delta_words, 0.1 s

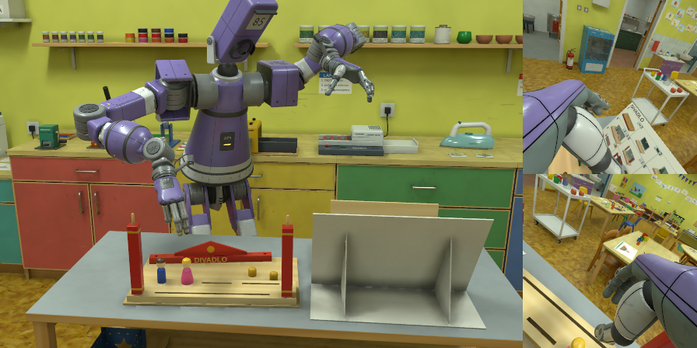R -209 513 1326, 18 98 -11, 21 -14 -97, 38, tips 14 20 124, 24 74 126, 6 74 126, -10 40 66. L 254 191 1578, -16 65 -74, -98 0 22, 96, tips 15 12 123, 21 -106 124, 4 -106 125, -13 -107 122. Base. Camera 704, 0 27 96, 100 0 0

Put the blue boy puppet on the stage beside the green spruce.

R left 19 down 21 away 5 tipaway 1 ccw 8 tipleft 4t500500500i500499500m500499500r500500500 L right 0 B500500500
